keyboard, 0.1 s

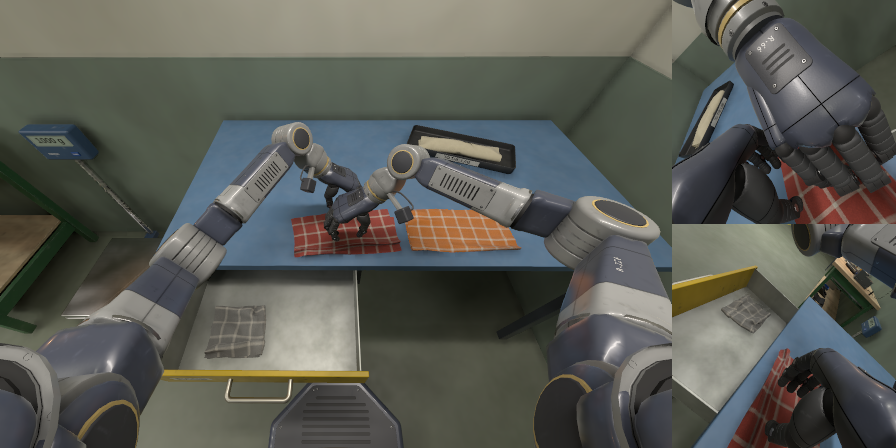R 29 524 373, 0 100 0, -99 0 -10, 43, tips 15 18 125, 21 76 126, 4 76 125, -13 77 122, -28 79 109. L 18 525 468, -1 100 0, -100 -1 -10, 43, tips 15 -18 124, 21 -76 126, 4 -76 125, -13 -76 122, -28 -78 109. Base. Head 0 52. Camera 1463, 0 79 61, 100 0 0

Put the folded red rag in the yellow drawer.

R> a1 L> a1 B 0 1 0.0
